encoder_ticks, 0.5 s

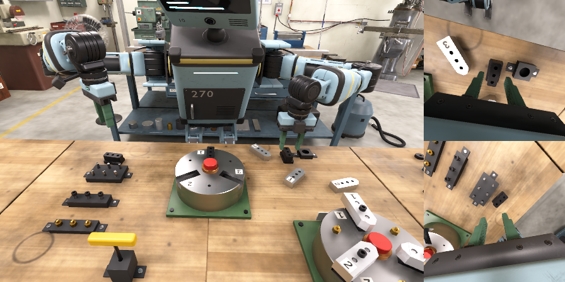R joints 131 71 -81 119 104 -105 -85, 413 -347 171, 0 0 -100, -70 -71 0, 34. L joints 119 61 -89 130 -89 91 -115, 394 253 55, 0 0 -100, 7 100 0, 45. Torso joints 377. Base. Camera 1016 -58 480, -84 5 -54, 5 100 2
3539,2853,1122,3405,3226,850,1081,34,3404,2746,1036,3530,1033,3079,741,45,377,0,0,2048

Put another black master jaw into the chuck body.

3540,2853,1122,3405,3226,850,1081,34,3375,2745,1023,3527,999,3059,745,45,377,0,0,2048
